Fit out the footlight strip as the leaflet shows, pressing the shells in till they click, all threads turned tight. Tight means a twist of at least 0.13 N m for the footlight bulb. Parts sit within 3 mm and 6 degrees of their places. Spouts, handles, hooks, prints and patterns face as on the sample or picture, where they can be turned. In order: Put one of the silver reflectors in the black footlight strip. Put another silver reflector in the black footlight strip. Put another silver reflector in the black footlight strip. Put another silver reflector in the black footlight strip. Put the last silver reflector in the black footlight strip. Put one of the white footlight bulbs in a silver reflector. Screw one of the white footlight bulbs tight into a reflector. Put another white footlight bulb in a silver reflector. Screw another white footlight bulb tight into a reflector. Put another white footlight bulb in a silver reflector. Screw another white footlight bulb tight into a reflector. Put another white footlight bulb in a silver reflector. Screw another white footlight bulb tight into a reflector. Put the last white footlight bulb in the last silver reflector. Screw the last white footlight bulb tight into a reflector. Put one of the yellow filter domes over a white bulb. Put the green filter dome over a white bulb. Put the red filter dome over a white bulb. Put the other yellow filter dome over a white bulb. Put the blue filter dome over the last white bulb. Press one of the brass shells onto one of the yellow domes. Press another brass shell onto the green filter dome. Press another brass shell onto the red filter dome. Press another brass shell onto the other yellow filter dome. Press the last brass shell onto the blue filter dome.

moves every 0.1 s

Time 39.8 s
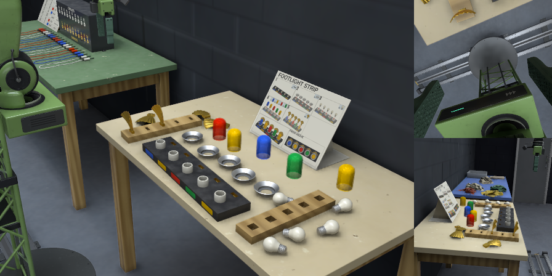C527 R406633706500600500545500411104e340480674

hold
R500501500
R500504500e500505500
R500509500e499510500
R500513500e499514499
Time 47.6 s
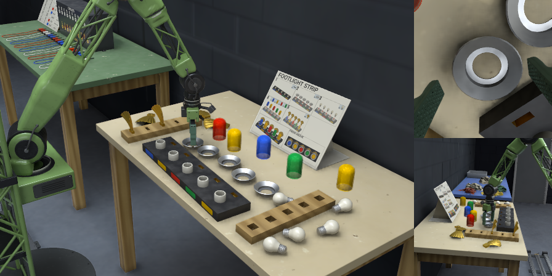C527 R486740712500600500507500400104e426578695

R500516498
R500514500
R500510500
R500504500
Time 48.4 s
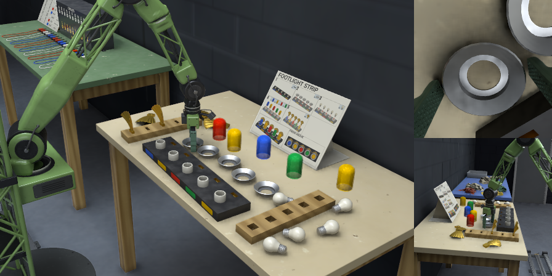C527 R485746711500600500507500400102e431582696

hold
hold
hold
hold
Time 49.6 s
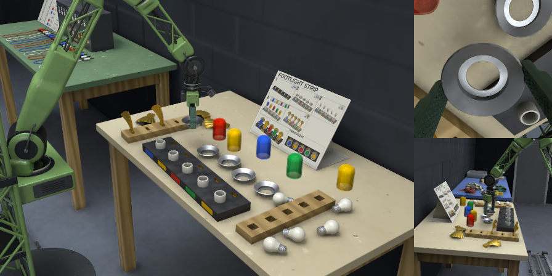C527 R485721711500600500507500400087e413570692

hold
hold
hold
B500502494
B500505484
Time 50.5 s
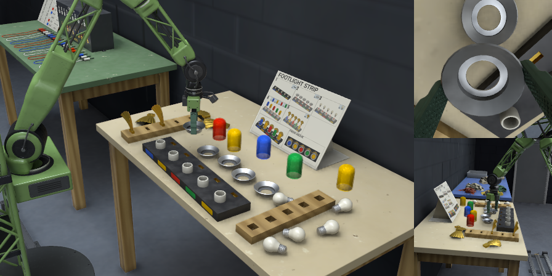C527 R487721696500600500495500400087e414570685

B498520437
B497521431
B495522426
B493523423
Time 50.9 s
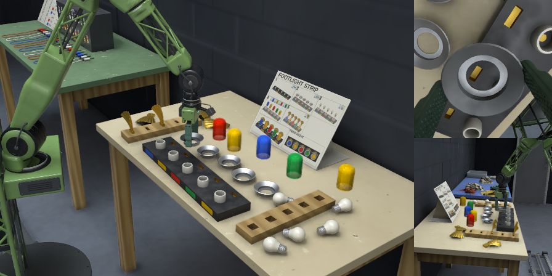C527 R485721667500600500475500403087e410570671

B492524422
B491524423
B489522425
B489520428
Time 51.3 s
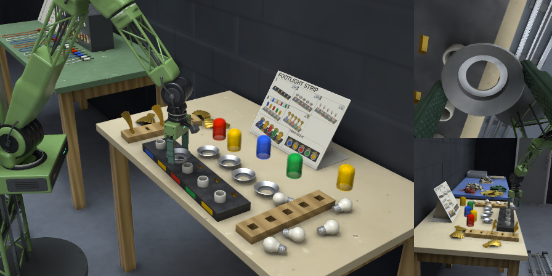C527 R472721635500600500453500412087e401570657

B489518433
B489515439
B490512447
B491509456
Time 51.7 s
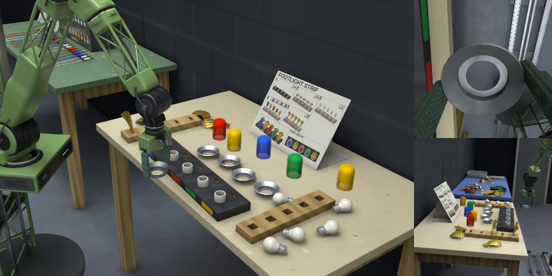C527 R456721612500600500437500422087e390570646

B493507466
B495505477
B498503488
hold
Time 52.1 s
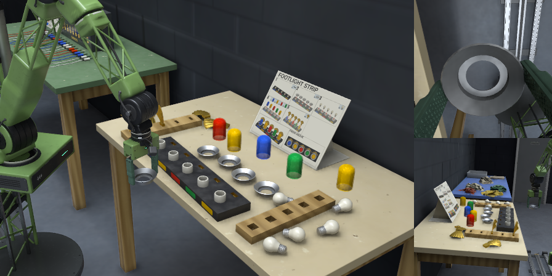C527 R447721602500600500431500428087e385570642

hold
hold
hold
hold
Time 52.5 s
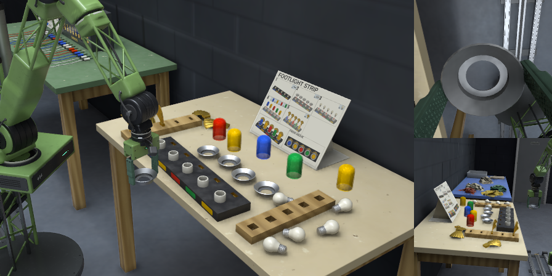C527 R448721602500600500431500427087e385570642

hold
R501500513500498500500
R501501529500495500500
R502502546500493500500
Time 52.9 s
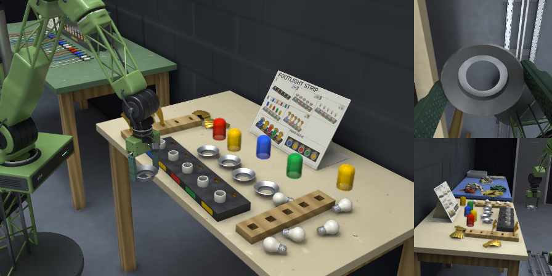C527 R448722611500600500435500424087e385569646

R502502557500491500500
R504502563500490500500
R503502564500490500500
R503503564501490500500
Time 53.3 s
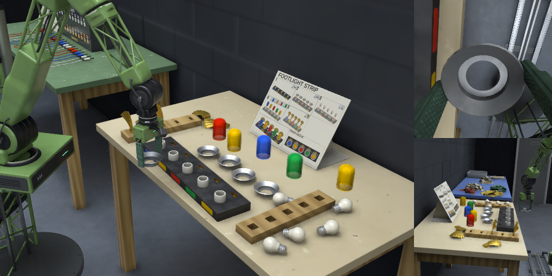C527 R450723638500600499447499415087e386566660

R503502564501489500500
R504503564501489500500
R503503564501490500500
R503503564501490500500
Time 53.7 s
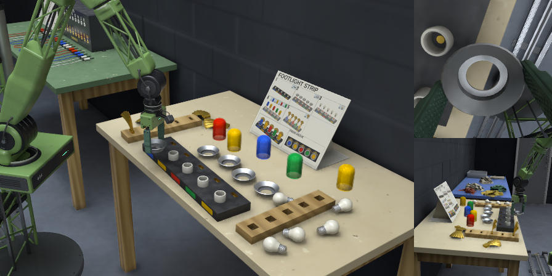C527 R452724666500600500461500408087e387565675

R503503564500490500500
R503504560500491500500
R503505553501492500500
R502507536501494500500
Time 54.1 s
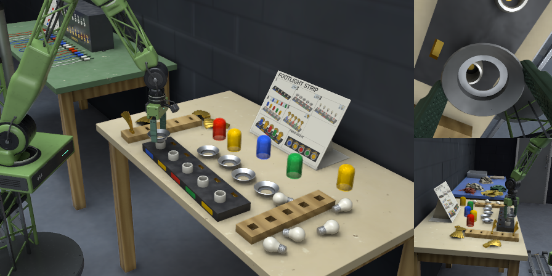C527 R453726691500600499474499404087e390566689

R502508519501497500500
R501505507501499500500
R500502502
hold
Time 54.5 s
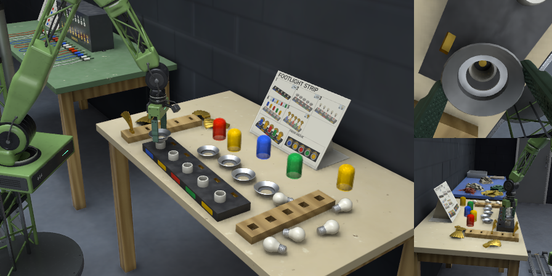C527 R453728694500600500475500403087e392567692

hold
R500505500
R500510500
R501512500
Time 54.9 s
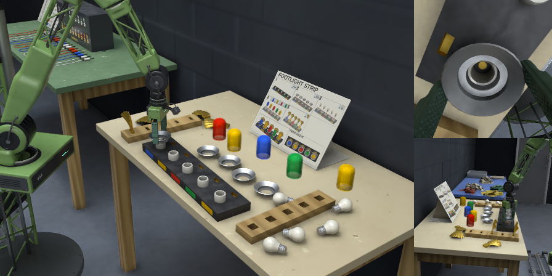C527 R453731694500600500475500403087e394568692

R500511500
R500511500
R500511500
R500510500
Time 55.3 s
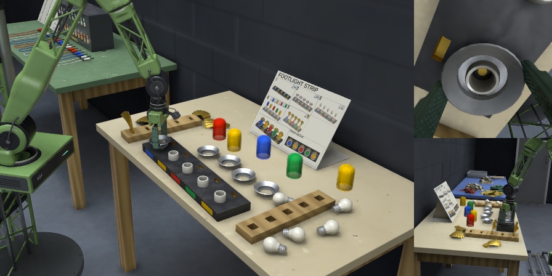C527 R453736694500600500475500403087e398570692

R500509500
R500505500
hold
hold
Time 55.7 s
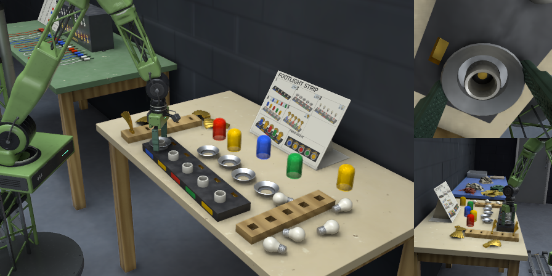C527 R453737694500600500475500403087e400571692

R500500500500500500517
hold
hold
hold
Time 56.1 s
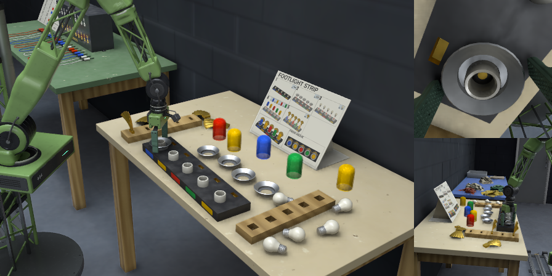C527 R453737694500600500475500403104e400571692

hold
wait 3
R500489500
R502479500
R510478500500499500500
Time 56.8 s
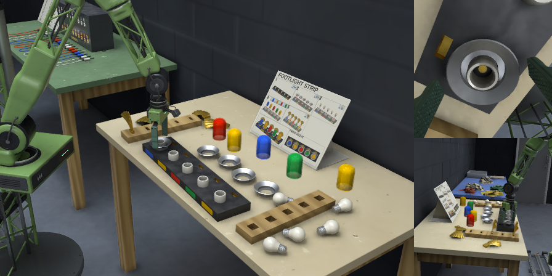C527 R454732694500600500475500403104e396569692

R524486499
R542493498500499500500
R556497498500498500500
R562500498500498500500
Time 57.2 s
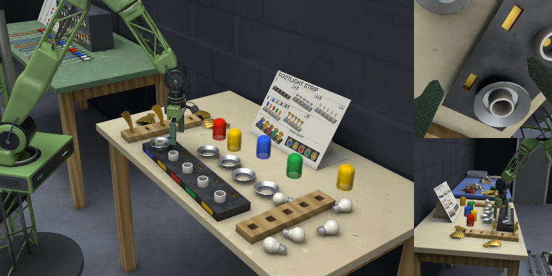C527 R474729693500600500478500402104e402572691

R562501498500498500500
R560507498
R554514498500499499500
R535518498500499499500
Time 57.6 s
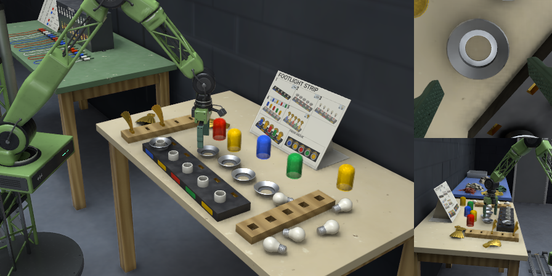C527 R498732692499600500480500402104e418583690

R516520499
R506514500
hold
hold
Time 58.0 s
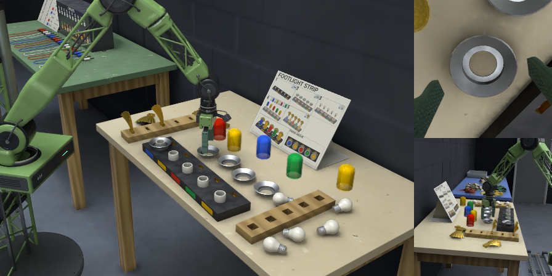C527 R501737692500600500480500402104e424588690

hold
R500511500
R501521499500499499500
R501522499
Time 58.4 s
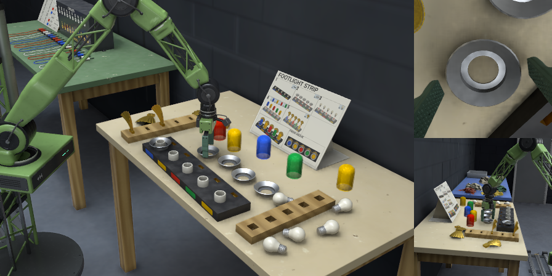C527 R501742692500600500481500402104e426590690

R500514500
R500507500
hold
hold
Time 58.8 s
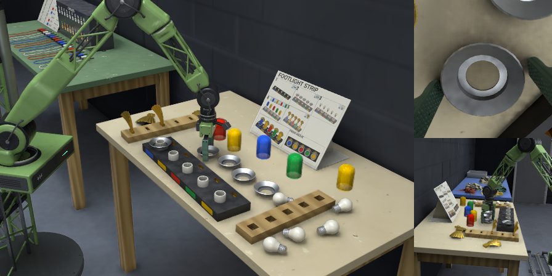C527 R501746692501600500481500402104e428592690

hold
R500500500500500500480
hold
hold
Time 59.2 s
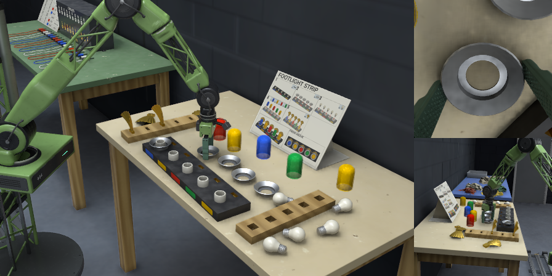C527 R501746692501600500481500402085e428592690

hold
hold
hold
R499486500
R495473497
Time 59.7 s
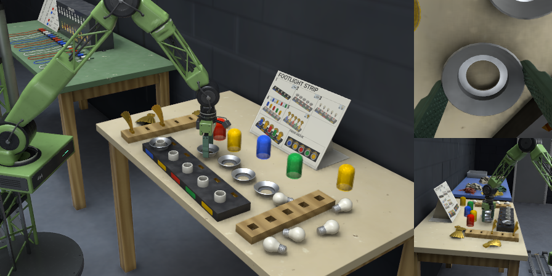C527 R501742692501600500481500402085e427591690

R482466488500501500500
R468470479500502501500
R457475472500502500500
R451482468500503500500
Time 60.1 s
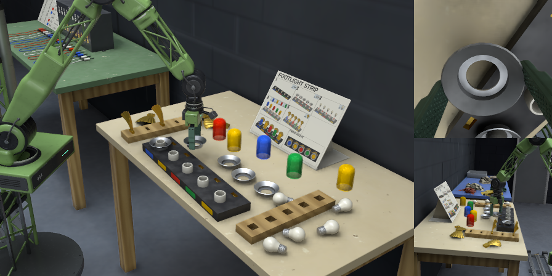C527 R486730682501600500478500402085e413579686

R451488468
R455491471500502501500
R468497479
R482503488499501500500
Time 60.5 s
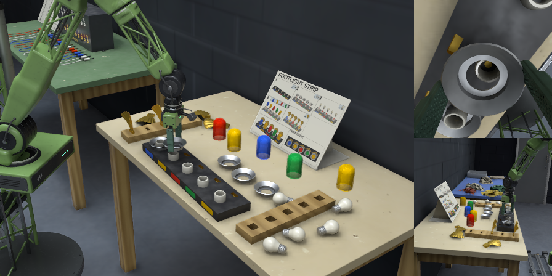C527 R469727672501600500476501403085e400571679

R494505496
R498502499
R500500500500500501500
hold
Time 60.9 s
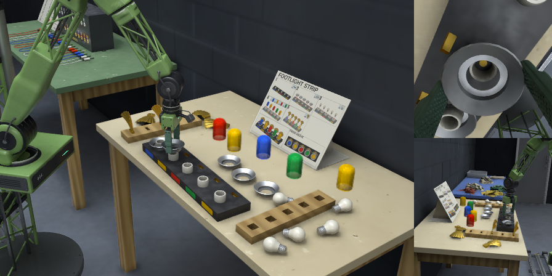C527 R468728671500600500475500403085e399571678

R500500500
R500501500
R500506500
R500511499
R500512499
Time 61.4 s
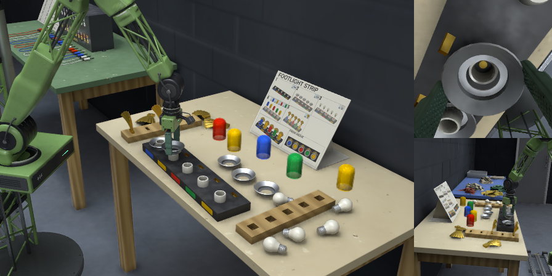C527 R468730670500600500475500403085e402572678

R500511500
R500511500
R500511500
R500510500
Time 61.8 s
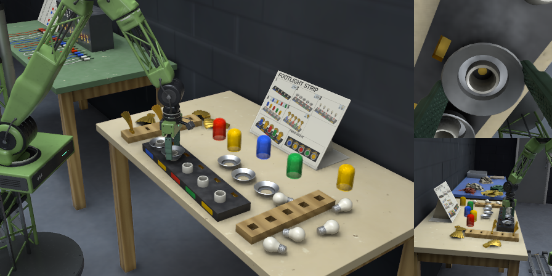C527 R468735670500600500475500403085e405575678

R500509500
R500505500
hold
hold
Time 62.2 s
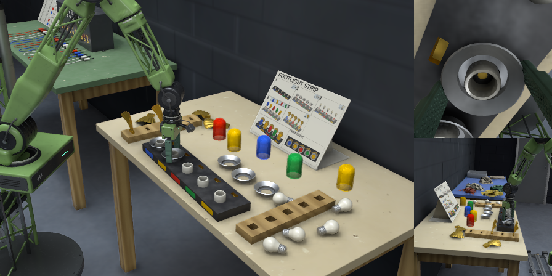C527 R468738670500600500475500403085e407576677

hold
R500501500500500500519
hold
R500500500
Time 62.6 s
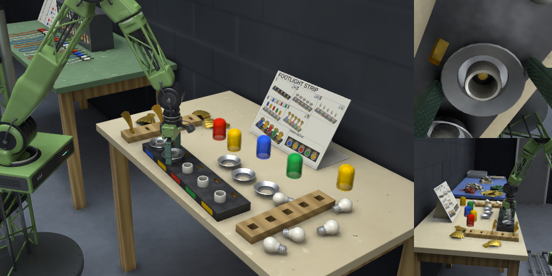C527 R468738670500600500475500403104e407576677

hold
hold
hold
R500488500
R502478500
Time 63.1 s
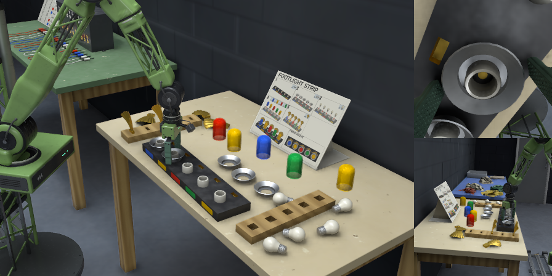C527 R468736670500600500475500403104e406575678

R512479500
R528489501500499500500
R546498502
R559503502500499500500
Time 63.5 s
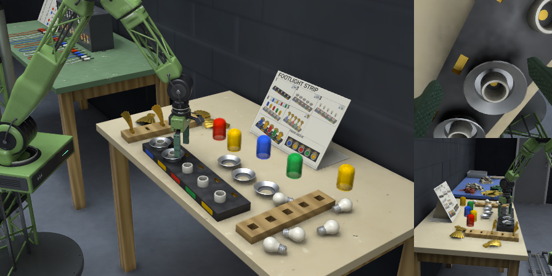C527 R479730671500600500476500403104e408576678

R566507501500498500500
R567507501
R565508502500498499500
R560510502500498499500
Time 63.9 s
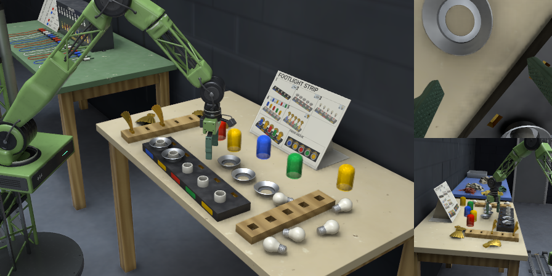C527 R505732671500600500478500402104e425589678

R544511501
R526511501500499499500
R511506501
R503502500
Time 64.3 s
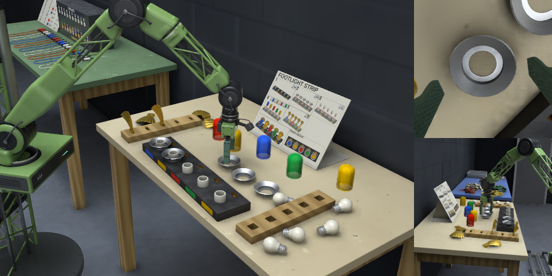C527 R521737671500600500480500402104e434598678

hold
hold
R500512500501500500500
R500522500
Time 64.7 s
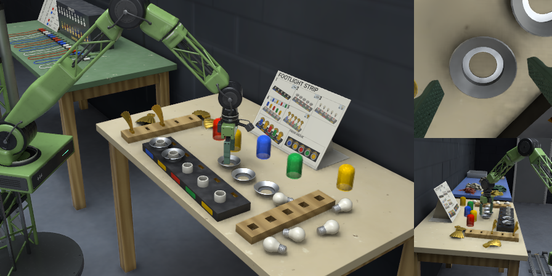C527 R521739671500600500480500402104e435599678

R500522500
R500514500
R500507500
hold
